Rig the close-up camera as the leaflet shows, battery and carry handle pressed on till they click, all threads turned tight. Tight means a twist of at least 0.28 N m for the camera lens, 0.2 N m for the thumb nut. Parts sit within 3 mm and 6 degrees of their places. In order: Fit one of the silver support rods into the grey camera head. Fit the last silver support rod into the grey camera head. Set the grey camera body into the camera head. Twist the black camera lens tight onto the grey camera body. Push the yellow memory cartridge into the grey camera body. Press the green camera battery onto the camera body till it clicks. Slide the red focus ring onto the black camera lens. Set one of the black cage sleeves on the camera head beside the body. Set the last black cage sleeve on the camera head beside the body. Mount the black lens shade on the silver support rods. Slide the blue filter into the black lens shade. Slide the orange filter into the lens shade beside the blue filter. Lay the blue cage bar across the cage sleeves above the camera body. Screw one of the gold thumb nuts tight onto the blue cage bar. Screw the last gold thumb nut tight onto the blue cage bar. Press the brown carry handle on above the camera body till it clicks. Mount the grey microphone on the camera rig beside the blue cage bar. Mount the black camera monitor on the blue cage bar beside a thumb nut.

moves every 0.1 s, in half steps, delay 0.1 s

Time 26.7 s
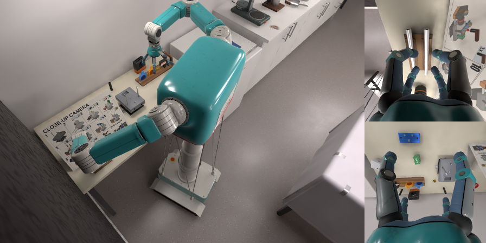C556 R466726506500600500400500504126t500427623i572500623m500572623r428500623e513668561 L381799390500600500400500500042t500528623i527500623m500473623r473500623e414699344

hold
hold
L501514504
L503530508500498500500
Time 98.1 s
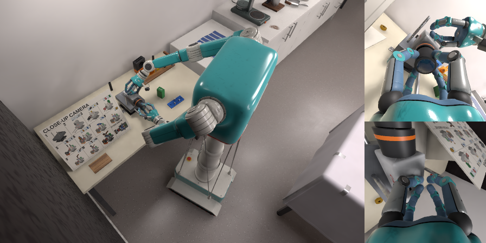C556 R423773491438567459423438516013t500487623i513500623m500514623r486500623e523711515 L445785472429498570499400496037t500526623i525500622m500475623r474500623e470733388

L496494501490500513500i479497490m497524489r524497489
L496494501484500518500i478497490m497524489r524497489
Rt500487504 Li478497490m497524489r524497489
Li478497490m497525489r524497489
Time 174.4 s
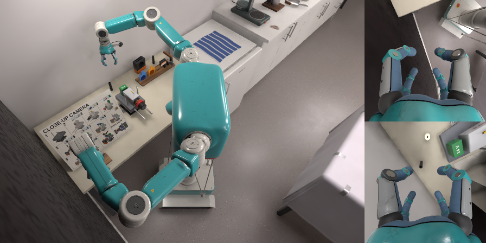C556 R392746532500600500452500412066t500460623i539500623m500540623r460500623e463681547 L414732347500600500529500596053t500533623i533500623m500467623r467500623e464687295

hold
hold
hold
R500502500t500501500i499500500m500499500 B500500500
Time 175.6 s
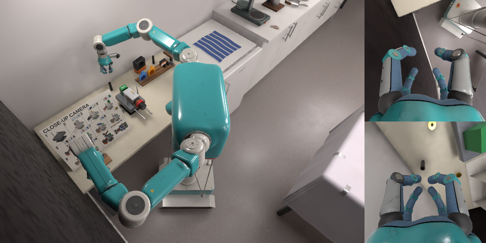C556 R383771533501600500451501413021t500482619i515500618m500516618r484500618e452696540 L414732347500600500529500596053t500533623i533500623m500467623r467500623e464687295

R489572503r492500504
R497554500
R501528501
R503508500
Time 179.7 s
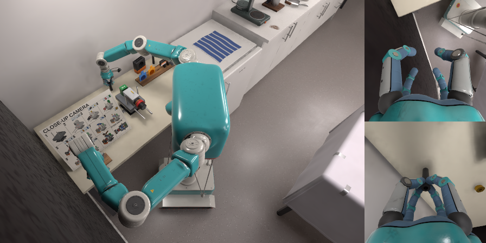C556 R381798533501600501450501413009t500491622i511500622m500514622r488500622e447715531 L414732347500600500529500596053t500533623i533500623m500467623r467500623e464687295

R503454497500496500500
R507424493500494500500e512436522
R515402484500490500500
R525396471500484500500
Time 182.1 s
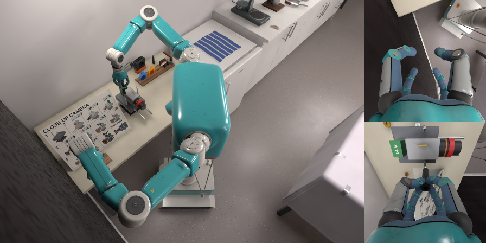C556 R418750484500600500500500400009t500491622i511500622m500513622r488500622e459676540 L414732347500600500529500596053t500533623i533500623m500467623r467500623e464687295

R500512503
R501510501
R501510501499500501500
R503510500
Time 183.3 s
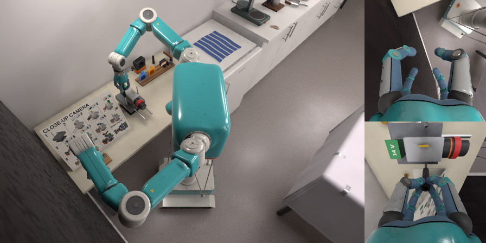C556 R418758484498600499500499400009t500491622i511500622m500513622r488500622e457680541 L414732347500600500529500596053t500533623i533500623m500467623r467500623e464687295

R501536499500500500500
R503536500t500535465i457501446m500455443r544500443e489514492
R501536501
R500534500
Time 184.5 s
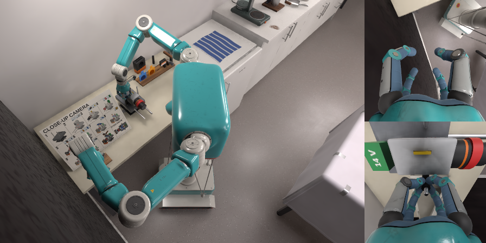C556 R418776484498600499500499400009t500491622i511500622m500513622r488500622e453688539 L414732347500600500529500596053t500533623i533500623m500467623r467500623e464687295

Rt500490497i504500497m500501496r498500496
Rt500485495i511500499m500511499r489500499
Rt500485494i511500498m500511498r489500498
Rt500491501i512500498m500515500r486500500
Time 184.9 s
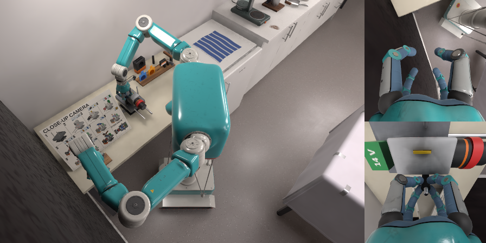C556 R417776484498600499500499400019t500483619i515500620m500516620r485500620e453688539 L414732346500600500529500596053t500533623i533500623m500467623r467500623e464687295

R503498500t500500505i506500502m500505502r495500502
Rt500503506i501500503m500499503r500500503
Rt500504504i498500503m500495502
Rt500506504i493500503r503500501
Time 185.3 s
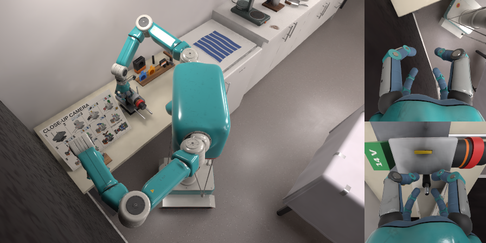C556 R417775484498600499500499400036t500476621i525500621m500526622r475500622e453688539 L414732347500600500529500596053t500533623i533500623m500467623r467500623e464687295

Rt500507504i494500503
Rt500507503i498500501
Rt500505499i501500499
Rt500501497m500499501
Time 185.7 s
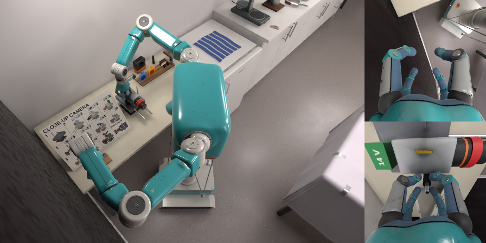C556 R417774485498600500500500400027t500482626i520500624m500522622r478500623e453687539 L414732347500600500529500596053t500533623i533500623m500467623r467500623e464687295

R501494501t500494498
R504470501t500490499i507500501m500503501r497500501
R504448501i507500501m500503500
R504440504i504500500r498500500
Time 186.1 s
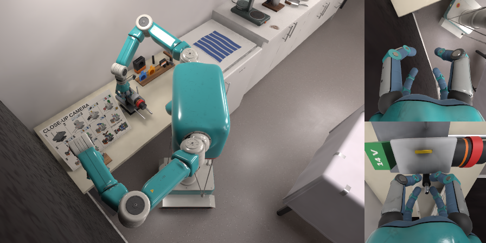C556 R418773484498600499500499400029t500479623i521500623m500522623r478500623e454687539 L414732347500600500529500596053t500533623i533500623m500467623r467500623e464687295

R507444518t500499500i501500500r499500500
R515454548e543474536
R524468579e561480550
R529484597e572490558
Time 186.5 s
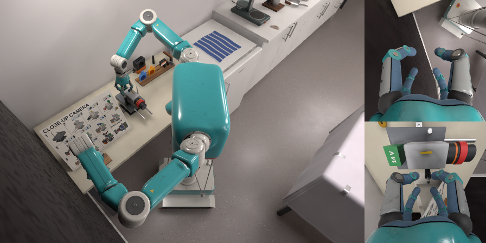C556 R419762489498600499500499400036t500475623i525500623m500525623r476500623e460681544 L414732346500600500529500596053t500533623i533500623m500467623r467500623e464687295

R532496603
R533504607501500499500
R531506607
R531508607
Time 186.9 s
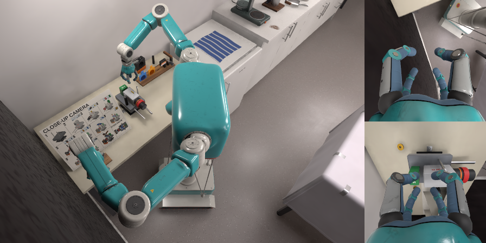C556 R426761513499600499500499400036t500475623i525500623m500525623r476500623e480681559 L414732347500600500529500596053t500533623i533500623m500467623r467500623e464687295

R531510607
R532512605501500499500
R531514604
R529514605
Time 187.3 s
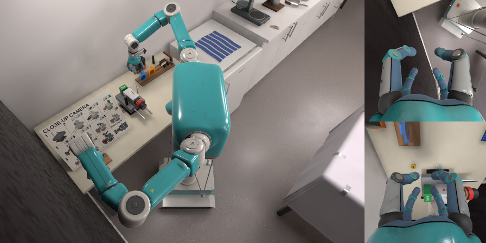C556 R432764534499600499500499400036t500475623i525500623m500525623r476500623e492682564 L414732347500600500529500596053t500533623i533500623m500467623r467500623e464687295

R529514605
R531514604
R531516604
R531518604501498499500
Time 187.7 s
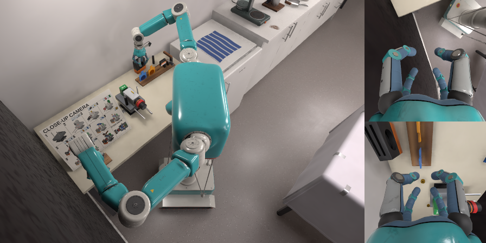C556 R438767556500600500500500400036t500475623i525500623m500525623r476500623e503683566 L414732347500600500529500596053t500533623i533500623m500467623r467500623e464687295

R529520605
R529520605
R531522604
R529524603
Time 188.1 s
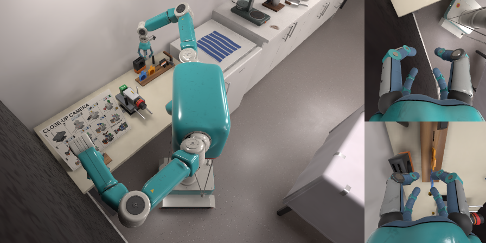C556 R444772579501600500500500400036t500475623i525500623m500525623r476500623e507684567 L414732347500600500529500596053t500533623i533500623m500467623r467500623e464687295

R529530600
R528538596e463522501
R523546583e455526498
R512548553
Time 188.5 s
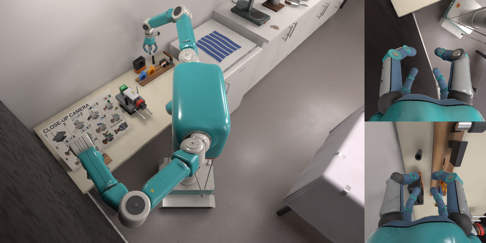C556 R451779600501600499500499400036t500475623i525500623m500525623r476500623e503688567 L414732347500600500529500596053t500533623i533500623m500467623r467500623e464687295

R510546527
R504526510
hold
hold
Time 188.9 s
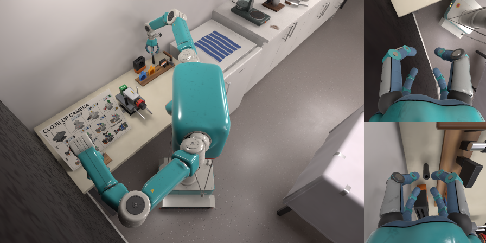C556 R452788608501600500501500400036t500475623i525500623m500525623r476500623e496693567 L414732347500600500529500596053t500533623i533500623m500467623r467500623e464687295

R501498499
R501502499
R503516494501502499500
R503526491
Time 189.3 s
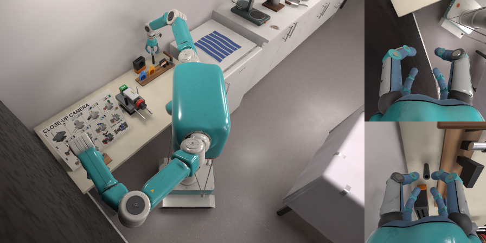C556 R452788608501600500501500400036t500475623i525500623m500525623r476500623e496693567 L414732347500600500529500596053t500533623i533500623m500467623r467500623e464687295

R503530494
R503530497501500501500
R503530500
R503524500
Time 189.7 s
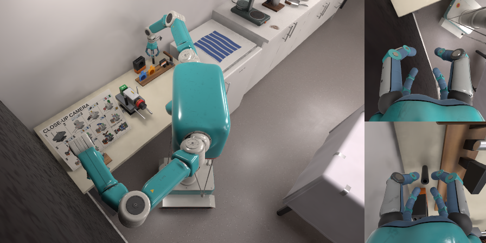C556 R453795607501600501500501400036t500475623i525500623m500525623r476500623e494696567 L414732347500600500529500596053t500533623i533500623m500467623r467500623e464687295

hold
hold
hold
Rt500505500i495500500m500495500r505500500
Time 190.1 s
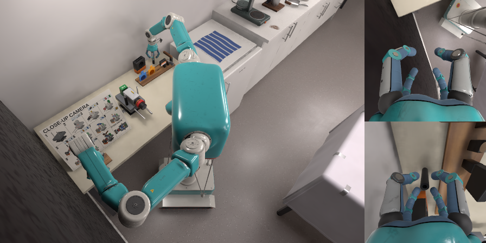C556 R453798607501600501500501400036t500475623i525500623m500525623r476500623e493698567 L414732347500600500529500596053t500533623i533500623m500467623r467500623e464687295

hold
Rt500506500i495500500m500495500r505500500
Rt500506500i495500500m500494500r506500500
Rt500505500i495500500m500494500r505500500
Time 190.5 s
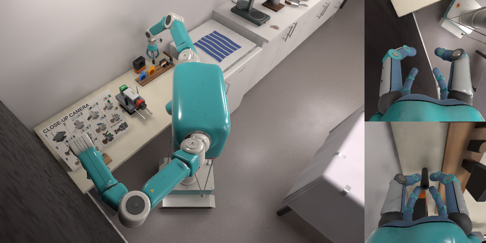C556 R453798607501600501500501400025t500481623i520500623m500520623r480500623e493698567 L414732347500600500529500596053t500533623i533500623m500467623r467500623e464687295

Rt500506500i495500500m500494500r506500500
Rt500505500i494500500m500494500r506500500
Rt500506500i494500500m500494500r506500500
Rt500500499i494500499m500499499r501500499
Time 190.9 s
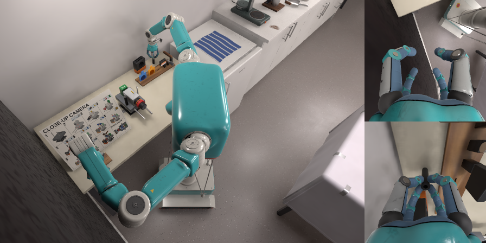C556 R453798607501600501500501400014t500487624i514500624m500514625r486500624e493698567 L414732347500600500529500596053t500533623i533500623m500467623r467500623e464687295

Rt500505497i494500497m500493496r507500496
Rt500522485i472500479m500469478r530500478
Rt500532475i461500462m500458461r541500461
Rt500530476i462500464m500460462
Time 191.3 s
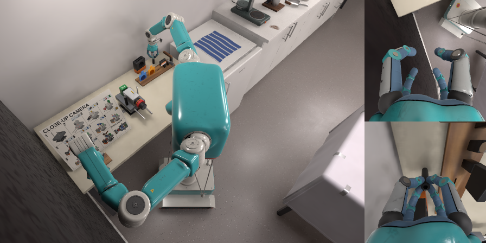C556 R453798607501600501500501400010t500489623i512500623m500513623r488500623e493698567 L414732347500600500529500596053t500533623i533500623m500467623r467500623e464687295

Rr539500463
hold
Rt500529477i463500465
hold
R501490499
R500464494
R498436484
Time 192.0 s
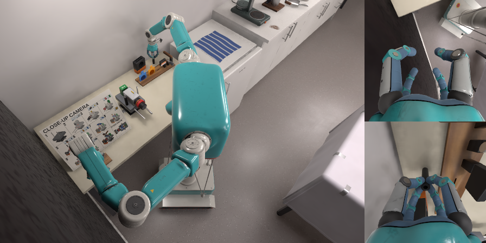C556 R453798606501600501500501400010t500489623i511500622m500512623r488500623e493698567 L414732347500600500529500596053t500533623i533500623m500467623r467500623e464687295

R495420462
R492416439
R488422422
R487430413t500530476i462500464m500460461r540500462
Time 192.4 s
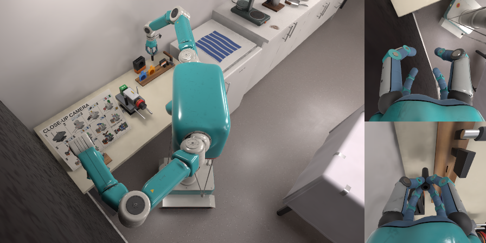C556 R452783599501600501500501400010t500489623i511500622m500512623r488500623e503688567 L414732347500600500529500596053t500533623i533500623m500467623r467500623e464687295

R487438407t500531473i461500460m500458457r541500458
R487442404499500499500i460500459m500458456r542500457
R485448403
R484452401
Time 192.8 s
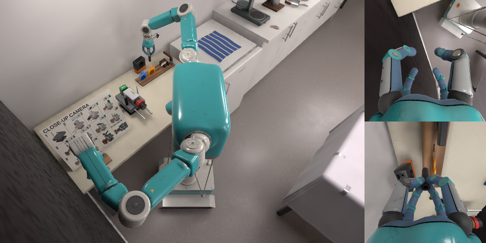C556 R448769579501600502500502400009t500490622i511500622m500512623r488500622e512683567 L414732347500600500529500596053t500533623i533500623m500467623r467500623e463687295

R484454399
R485456397
R485458397
R484458396
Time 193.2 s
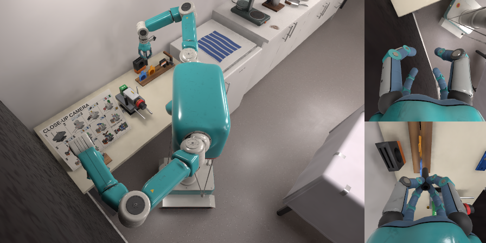C556 R444759555501600502500502400009t500490622i511500622m500512623r488500622e511682566 L414732347500600500529500596053t500533623i533500623m500467623r467500623e464687295

R484460396
R484462396
R485464397e445484488
R484464396e439476483
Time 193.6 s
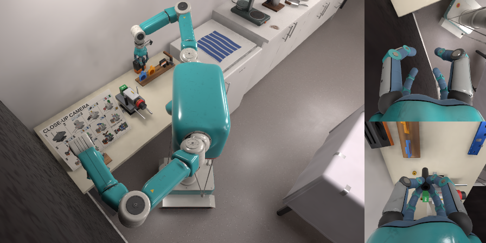C556 R441752536501600502500502400009t500490622i511500622m500512623r488500622e504681566 L414732347500600500529500596053t500533623i533500623m500467623r467500623e464687295

R482466394
R484474396
R485486400
R488502414
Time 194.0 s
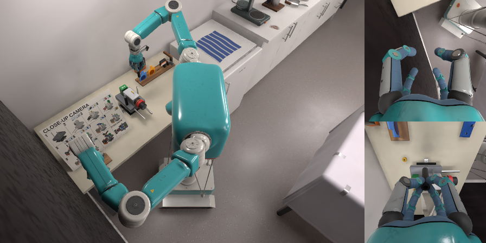C556 R437745513501600502500502400009t500490622i511500622m500512623r488500622e489676561 L414732347500600500529500596053t500533623i533500623m500467623r467500623e464687295

R493520446
R497528477
R500518494
hold
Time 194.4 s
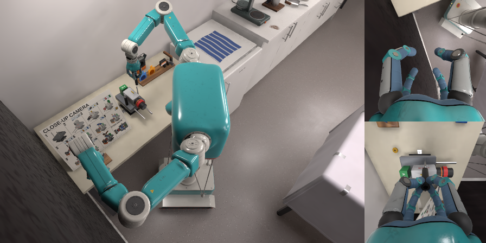C556 R435749501501600501500501400009t500490622i511500622m500512623r488500622e478676555 L414732346500600500529500596053t500533623i533500623m500467623r467500623e464687295

R501498499499500501500
hold
hold
R503502503497500500500
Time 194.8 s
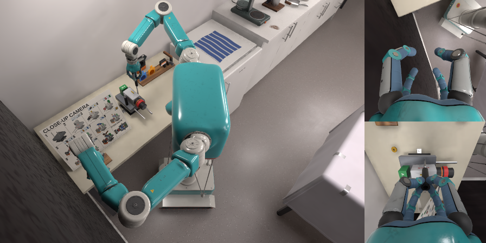C556 R435750500500600501500501400009t500490622i511500622m500512623r488500622e477677555 L414732347500600500529500596053t500533623i533500623m500467623r467500623e464687295

R503508503496498502500
R501510501
R501510501499500501500
R500512500
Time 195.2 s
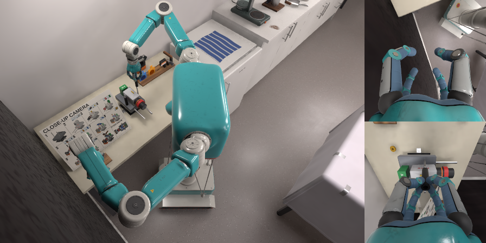C556 R435752501500600498501498400009t500490622i511500622m500512623r488500622e478678556 L414732347500600500529500596053t500533623i533500623m500467623r467500623e464687295

R501510501
R501504501
hold
hold
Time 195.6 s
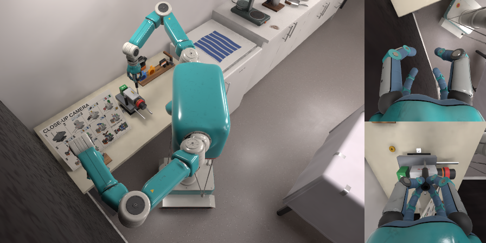C556 R435754501499600498500498400009t500490622i511500622m500512623r488500622e478679556 L414732347500600500529500596053t500533623i533500623m500467623r467500623e464687295

R503510500
R503522500
R500532500i460500458m499458455
R500536500
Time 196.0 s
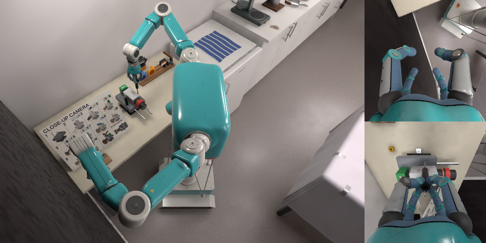C556 R435756501499600498500498400009t500490622i511500622m500512623r488500622e477679556 L414732347500600500529500596053t500533623i533500623m500467623r467500623e464687295

R500536500
R503536500e487510496
R503536500e487510496
R500536500e486510495
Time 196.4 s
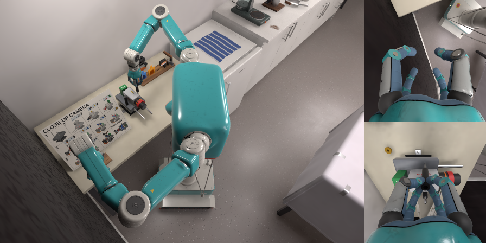C556 R435765501499600498500498400009t500490622i511500622m500512623r488500622e474682556 L414732347500600500529500596053t500533623i533500623m500467623r467500623e464687295

R501536501e487516496
R500532500
R503526500
R503518500
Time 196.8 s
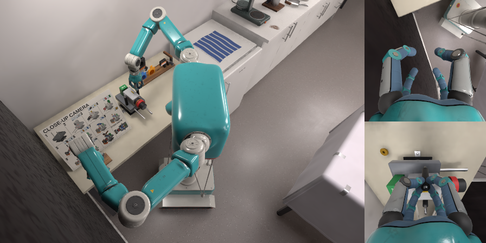C556 R435773501499600498500498400009t500490622i511500622m500512623r488500622e471685555 L414732347500600500529500596053t500533623i533500623m500467623r467500623e464687295

hold
hold
hold
Rt500507493i483500487m499480485r519501486
Rt500484497i511500499m500511499r489500499
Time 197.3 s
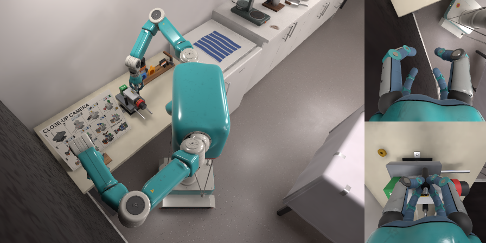C556 R435776501499600498500498400010t500489622i511500622m500512623r488500623e470687555 L414732347500600500529500596053t500533623i533500623m500467623r467500623e464687295

Rt500485495
R501498501t500483495i511500498m500511498r489500498
Rt500495502i509500501m500509501r490500501
Rt500503505i503500502m500502502r497500502
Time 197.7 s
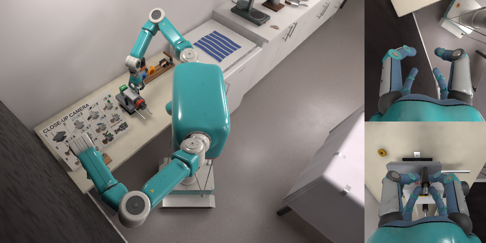C556 R435775501499600498500498400033t500474617i520500620m500521621r480500621e470687555 L414732347500600500529500596053t500533623i533500623m500467623r467500623e464687295

Rt500506505i500500502m500499502r501500502
Ri497500502m500497503r504500503
Rt500503501m500495503r505500503
Rm500494503r505500503
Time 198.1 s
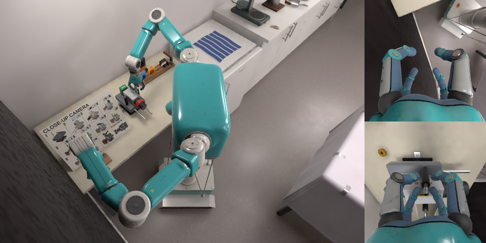C556 R435775501499600498500498400031t500477622i523500622m500522623r478500623e471687555 L414732347500600500529500596053t500533623i533500623m500467623r467500623e464687295

Rm500497501r503500501
Rm500500499r500500499
Rm500503498r498500498
Rr497500498
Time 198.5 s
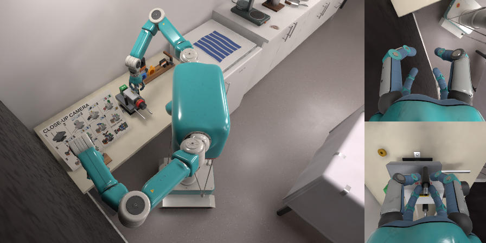C556 R435776501499600498500498400025t500479623i521500623m500517625r482500625e470687555 L414732347500600500529500596053t500533623i533500623m500467623r467500623e464687295

R503486500t500494500i506500500m500509499r491500499
R501464501t500485500i515500500m500518500r484500500
R501446501t500478500i522500500m500524500r477500500
R503442503t500480500i521500500m500522500r478500500
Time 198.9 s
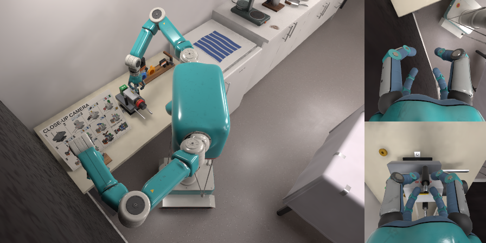C556 R435772501499600498500498400040t500473623i527500623m500526623r474500623e472685555 L414732347500600500529500596053t500533623i533500623m500467623r467500623e464687295

R500446520
R497452550500498500500
R496466576
R494482594500496500500r499500500
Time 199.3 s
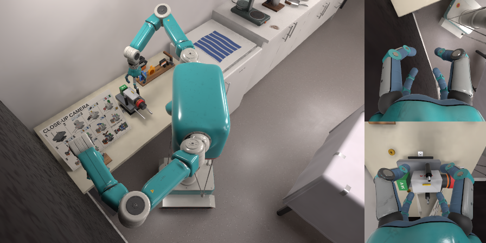C556 R434761506499600498501498400080t500453623i546500623m500547623r453500623e479681558 L414732346500600500529500596053t500533623i533500623m500467623r467500623e464687295

R492496603
R491504605501496499500
R492508606501494499500e538500512
R492510606
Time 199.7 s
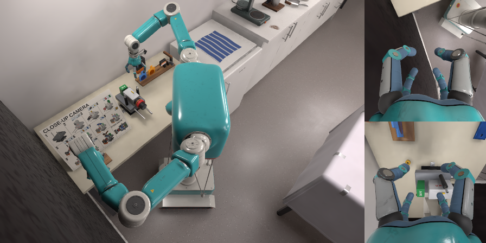C556 R432760527500600498503498400081t500453623i547500623m500548623r452500623e491682563 L414732347500600500529500596053t500533623i533500623m500467623r467500623e464687295

R491510605501494501500
R492514603503494500500
R490516603503494500500
R490518603
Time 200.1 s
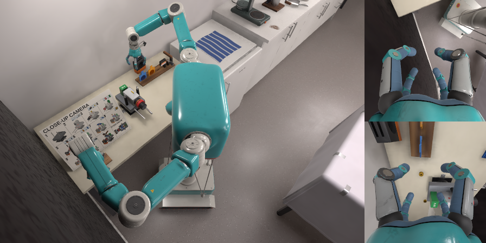C556 R431763550501600499507499400081t500453623i547500623m500548623r452500623e496683565 L414732347500600500529500596053t500533623i533500623m500467623r467500623e464687295

R491520602501496501500
R492524601501494501500
R494532596e472516498
R492542592503496500500e462520494
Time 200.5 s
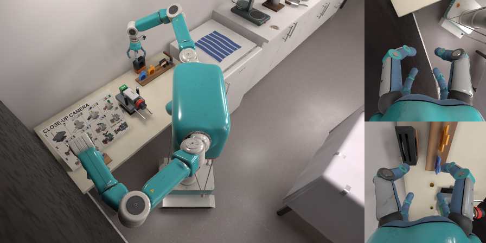C556 R428768572501600500511500401081t500453623i547500623m500548623r452500623e495686565 L414732347500600500529500596053t500533623i533500623m500467623r467500623e464687295

R493548571
R497552538
R500540514
R503518503
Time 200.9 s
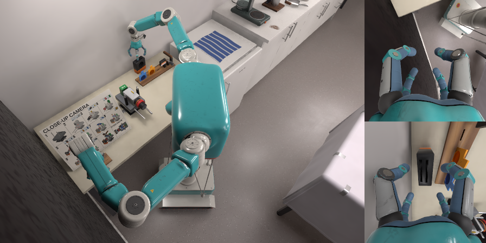C556 R427778587501600501513500401081t500453623i547500623m500548623r452500623e487691564 L414732347500600500529500596053t500533623i533500623m500467623r467500623e464687295

hold
R501496499500500500500
hold
hold
hold
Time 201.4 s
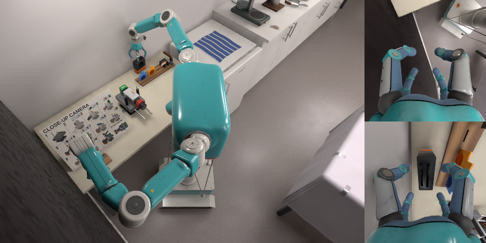C556 R427781587501600501513501401081t500453623i547500623m500548623r452500623e486693564 L414732347500600500529500596053t500533623i533500623m500467623r467500623e464687295

R504514498
R506530497501502501500
R504536498
R503534500
